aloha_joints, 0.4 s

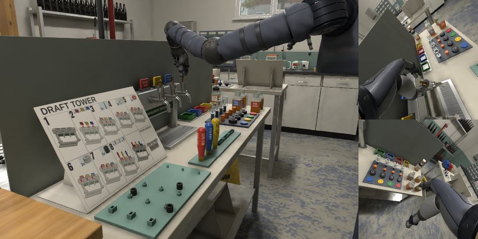R joints 111 94 -89 129 -99 77 -144, 420 -379 1226, 0 0 -100, 100 0 0, 96, tips 15 -12 123, 21 106 124, 4 106 125, -13 107 122, -28 104 102. L joints 67 23 -36 54 69 -82 -43, 698 192 1109, 0 0 -100, -53 85 0, 35, tips 15 -21 124, 24 -71 125, 6 -72 125, -10 -41 66, -22 -39 59. Torso joints 823. Base. Camera -282 1060 1233, 73 -63 -26, -65 -76 0
[1.167, 0.395, -0.620, 0.946, 1.213, -1.423, -0.746, 0.36, 0.015, -0.021, 0.124, 0.024, -0.071, 0.125, 0.006, -0.072, 0.125, -0.010, -0.041, 0.066, -0.022, -0.039, 0.059, 1.929, 1.635, -1.552, 2.246, -1.726, 1.351, -2.513, 1.00, 0.015, -0.012, 0.123, 0.021, 0.106, 0.124, 0.004, 0.106, 0.125, -0.013, 0.107, 0.122, -0.028, 0.104, 0.102, 0.823, 0.000, 0.000, 0.000]

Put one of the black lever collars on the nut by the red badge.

[1.097, 0.540, -0.565, 1.221, 1.230, -1.502, -0.572, 0.27, 0.015, -0.026, 0.124, 0.024, -0.068, 0.125, 0.006, -0.068, 0.125, -0.010, -0.041, 0.066, -0.021, -0.039, 0.060, 1.930, 1.634, -1.550, 2.249, -1.726, 1.354, -2.509, 1.00, 0.015, -0.012, 0.123, 0.021, 0.106, 0.124, 0.004, 0.106, 0.125, -0.013, 0.107, 0.122, -0.028, 0.104, 0.102, 0.823, 0.000, 0.000, 0.000]
